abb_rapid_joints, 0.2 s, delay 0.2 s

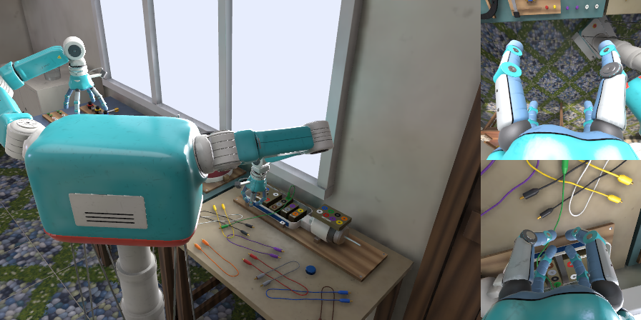R joints 56 77 -90 110 77 -47 59, 370 -363 103, 5 14 -99, 98 -19 3, 24, tips 0 -18 123, 18 0 123, 0 19 123, -19 0 123. L joints 84 66 -50 108 -73 109 -26, 406 259 469, 1 0 -100, 0 -100 0, 126, tips 0 73 123, 73 0 123, 0 -73 123, -73 0 123. Torso joints 564. Base. Camera -930 -368 1046, 86 4 -50, 5 -100 2
T_ROB_R: MoveAbsJ [55.7,76.7,-90.3,110.0,77.3,-46.8,58.7], vmax, fine, tool0;
T_ROB_R: g_MoveTo 24.1;
T_ROB_R: Set_thumb [0.0,-18.4,122.9];
T_ROB_R: Set_index [18.4,0.0,123.1];
T_ROB_R: Set_middle [0.0,19.0,122.8];
T_ROB_R: Set_ring [-18.9,0.0,122.9];
T_ROB_L: MoveAbsJ [84.2,66.4,-50.4,108.5,-73.3,109.0,-25.7], vmax, fine, tool0;
T_ROB_L: g_MoveTo 126.1;
T_ROB_L: Set_thumb [0.0,72.7,123.1];
T_ROB_L: Set_index [72.8,0.0,123.1];
T_ROB_L: Set_middle [0.0,-72.8,123.1];
T_ROB_L: Set_ring [-72.8,0.0,123.1];
Set_torso [564.4];
Set_base [0.0,0.0,0.0];

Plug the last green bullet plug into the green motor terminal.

T_ROB_R: MoveAbsJ [47.9,67.2,-84.1,95.9,116.1,-52.2,30.6], vmax, fine, tool0;
T_ROB_R: Set_thumb [0.0,-19.2,122.6];
T_ROB_R: Set_index [18.5,0.0,123.1];
T_ROB_R: Set_middle [0.0,19.1,122.7];
T_ROB_R: Set_ring [-19.0,0.0,123.7];
